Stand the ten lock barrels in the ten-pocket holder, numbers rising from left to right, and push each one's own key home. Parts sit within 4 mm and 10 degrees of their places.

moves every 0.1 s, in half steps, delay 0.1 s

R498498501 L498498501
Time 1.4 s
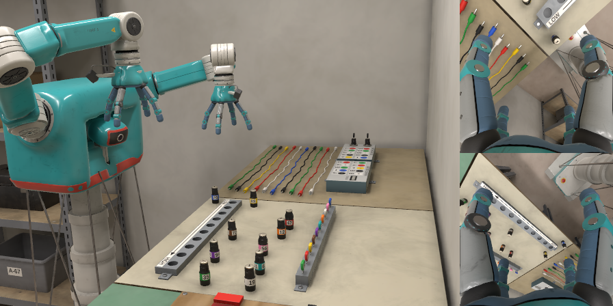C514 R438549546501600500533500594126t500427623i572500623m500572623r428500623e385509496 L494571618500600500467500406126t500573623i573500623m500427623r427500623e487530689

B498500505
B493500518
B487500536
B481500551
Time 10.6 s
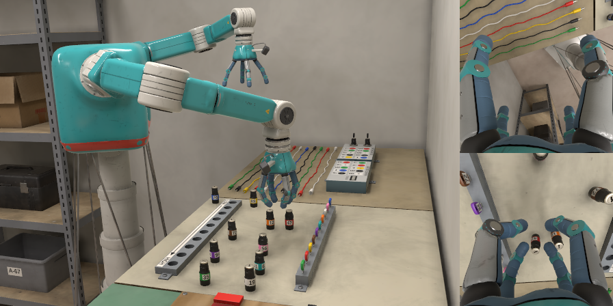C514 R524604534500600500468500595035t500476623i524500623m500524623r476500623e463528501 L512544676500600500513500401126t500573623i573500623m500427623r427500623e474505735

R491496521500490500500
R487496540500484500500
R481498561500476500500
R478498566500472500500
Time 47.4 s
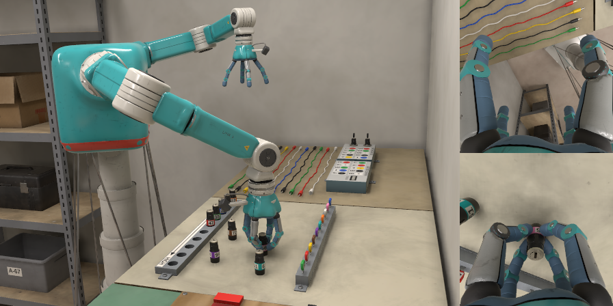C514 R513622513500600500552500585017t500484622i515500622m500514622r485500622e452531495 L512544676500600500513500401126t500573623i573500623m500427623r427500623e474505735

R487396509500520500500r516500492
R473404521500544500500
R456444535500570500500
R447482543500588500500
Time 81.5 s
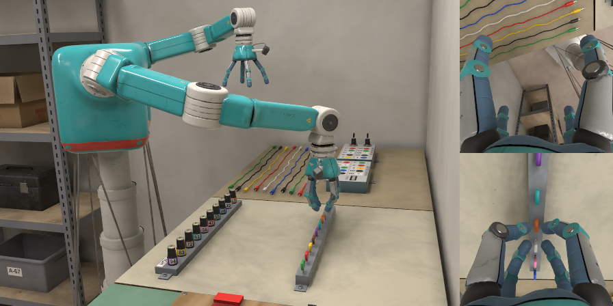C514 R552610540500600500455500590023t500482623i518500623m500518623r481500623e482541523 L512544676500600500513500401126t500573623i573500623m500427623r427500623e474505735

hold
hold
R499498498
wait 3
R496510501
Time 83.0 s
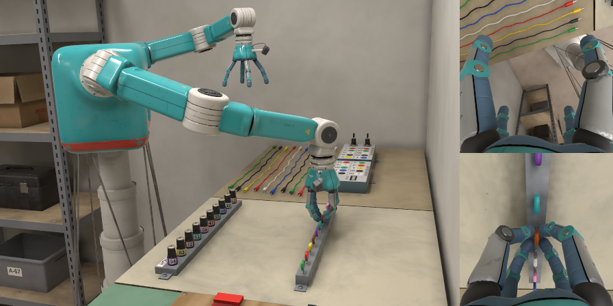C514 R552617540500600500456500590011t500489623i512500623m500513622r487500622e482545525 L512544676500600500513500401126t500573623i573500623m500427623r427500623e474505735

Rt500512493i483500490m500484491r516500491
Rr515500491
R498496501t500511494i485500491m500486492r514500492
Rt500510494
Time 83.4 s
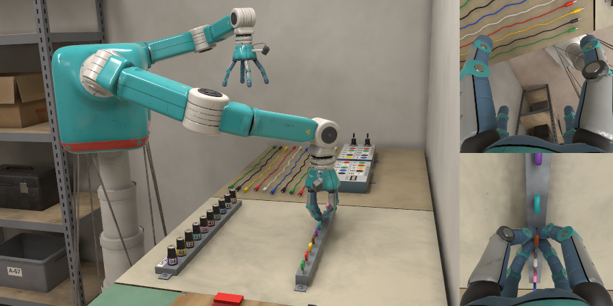C514 R552617540500600500456500590006t500491622i510500621m500510621r490500621e482545525 L512544676500600500513500401126t500573623i573500623m500427623r427500623e474505735

hold
Ri486500492m500487493r512500493
hold
R498484501t500509495i487500493m500488493
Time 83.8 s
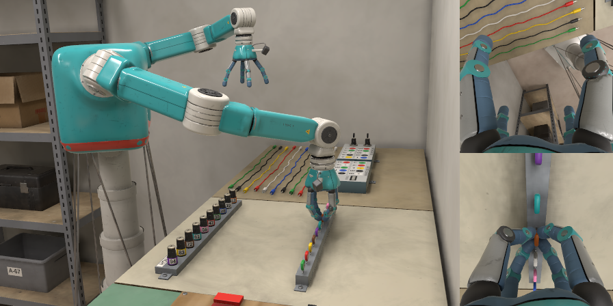C514 R552617540500600500456500590006t500491622i510500621m500510621r490500621e482545525 L512544676500600500513500401126t500573623i573500623m500427623r427500623e474505735

R498462501
R489434509
R477410522r511500494e487452464
R454416545i488500493m500489494
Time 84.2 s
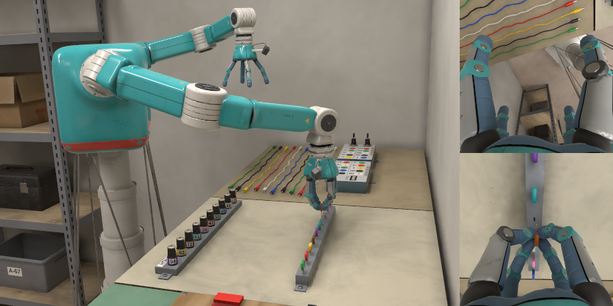C514 R551608541500600500456500590006t500491622i510500622m500510621r490500621e482542522 L512544676500600500513500401126t500573623i573500623m500427623r427500623e474505735

R428446570
R411476587500500503500
R407492594
R407498594
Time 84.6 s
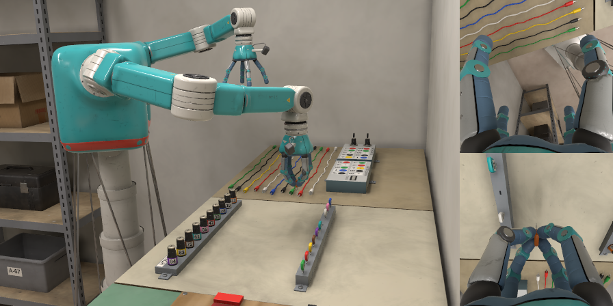C514 R536598556500600499456501590006t500491622i510500622m500510621r490500621e477535514 L512544676500600500513500401126t500573623i573500623m500427623r427500623e474505735

R407498594
R407498594
R407498594e515514521
R410498594t500508496i489499494m501489494r510499494e522516531
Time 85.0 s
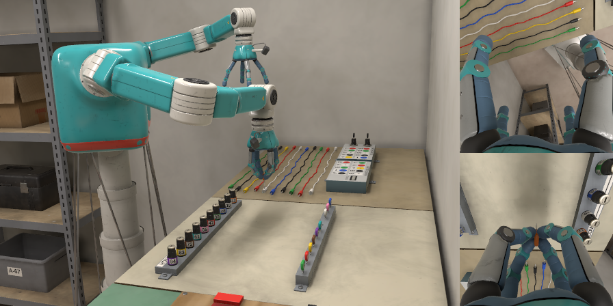C514 R516598576500600499456501590006t500491622i510500622m500510621r490500621e476538515 L512544676500600500513500401126t500573623i573500623m500427623r427500623e474505735

R413498591501498502500
R425500578i489499494m501489494r510499494
R443504557500500500500i489499494m501490494r510499494
R463504534i489499495m501490495r510499495
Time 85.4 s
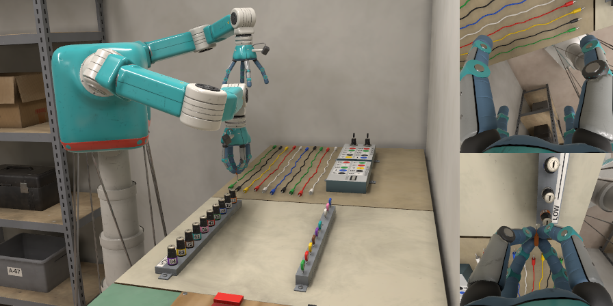C514 R499598594500600500455500589006t500490622i510500622m500510621r490500621e481542522 L512544676500600500513500401126t500573623i573500623m500427623r427500623e474505735

R483500514i490499495m501490495r509499495
hold
Rt500507496i490499495m501491495r509499496
Ri491499495m501491495r508499496
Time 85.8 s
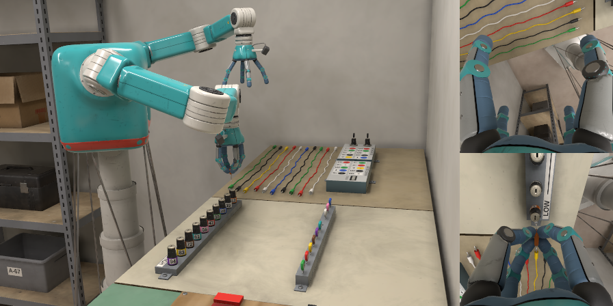C514 R496599597500600500455500590006t500490622i510500622m500510621r490500621e483544526 L512544676500600500513500401126t500573623i573500623m500427623r427500623e474505735

R500506500t500506496i491499495m501492495r508499496
R502518499i492499496m501492496r508499496
R500524497i492499496m501492496r507499496
R500522497t500508496i490499494m501490495r510499495
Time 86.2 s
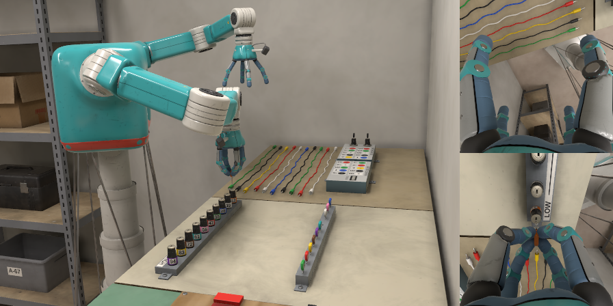C514 R496602597500600500455500590007t500490622i510500622m500510621r490500622e483545526 L512544676500600500513500401126t500573623i573500623m500427623r427500623e474505735

R499516498t500509495i488499493m501489493r511499493
R498510501i488499493m501488493r512499493
R498506501i488499493m501489493r511499493
Rt500509495i488499493m501488493r512499493
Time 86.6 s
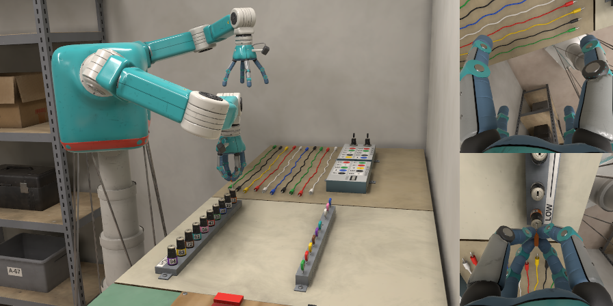C514 R496605597500600500455500589006t500490622i510500622m500510621r490500621e482547526 L512544676500600500513500401126t500573623i573500623m500427623r427500623e474505735

R499502498i487499493m501488493r512499493
Rt500510495i487499493m501487493r513499493
Ri487499493m501487493r513499493
R499504498i487498493m501487493r513498493
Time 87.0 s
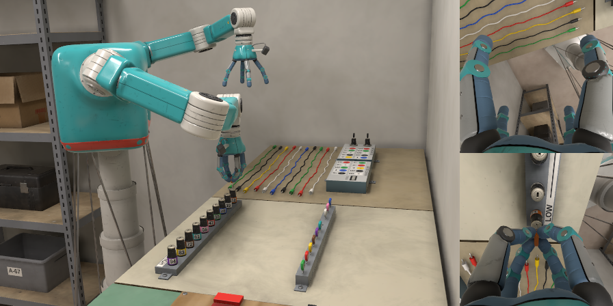C514 R496606597500600500455500589006t500491622i510500622m500510621r490500621e482548526 L512544676500600500513500401126t500573623i573500623m500427623r427500623e474505735

R499514498t500509495i487498493m501488493r512498493
R497522500t500508495i488498494m501489494r511498494
R497526500i489498494m501490494r510498494
R498522501t500507496i490498495m501490495r509498495
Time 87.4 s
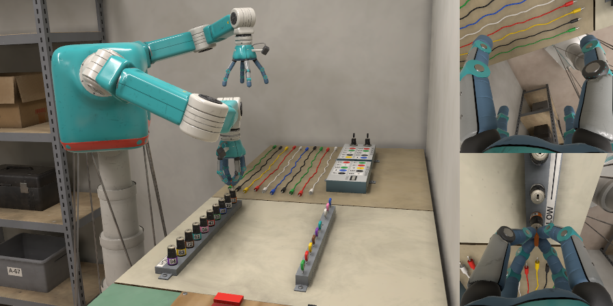C514 R496609597500600500456500590006t500491622i510500622m500510621r490500621e481549526 L512544676500600500513500401126t500573623i573500623m500427623r427500623e474505735

Ri490498495m501490495r509498495
R499514498t500510495i486500492m500487493r513500493
Rt500511494i484500491m500486492r514500492
Rm500485492
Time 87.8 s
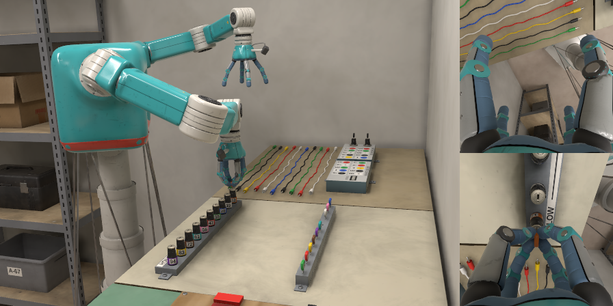C514 R497609597501600500455500590005t500491622i510500621m500510621r490500621e481549526 L512544676500600500513500401126t500573623i573500623m500427623r427500623e474505735

R499518498t500517489i476500483m500477484r523500484
R499524498t500521484i470500476m500471477r528500477
R499526498t500522484i470500475r529500476
Rm500471477
R497524497t500521485r528500477
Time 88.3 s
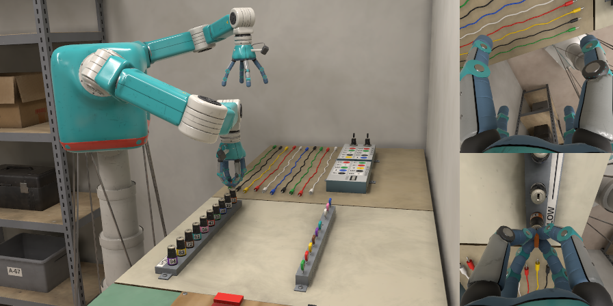C514 R497610597501600500455500589004t500492621i509500621m500509620r491500620e481550526 L511544676500600500513500401126t500573623i573500623m500427623r427500623e474505735

hold
hold
R497516497t500511493i483500490m500484490r516500490
R497508497t500501500i499500500m500499500r501500500
R499504498t500499500i501500500m500501500r499500500
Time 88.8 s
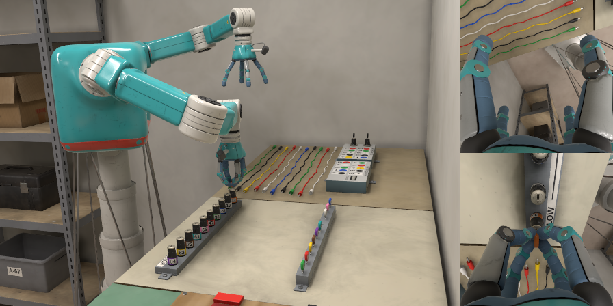C514 R496609597501600500455500590005t500491621i510500621m500509620r491500620e481550526 L512544676500600500513500401126t500573623i573500623m500427623r427500623e474505735

R499502498t500498500i502500500m500503500r497500500
R497502500t500497500i503500500m500503500r497500500
R497500500t500490500i509500500m500509501r491500501
R500492500t500486501i513500501m500514502r486500502
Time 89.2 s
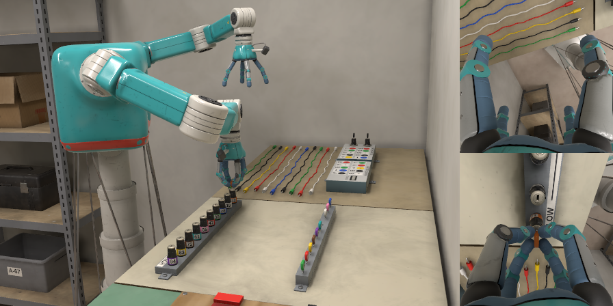C514 R496610597500600500456500590012t500488621i513500621m500513621r487500620e481550526 L512544676500600500513500401126t500573623i573500623m500427623r427500623e474505735

R500482500i511500502m500511502r488500502
R503464497t500495501m500506502r494500502
R512452490t500503501i498500501m500498501r502500501
R544462465
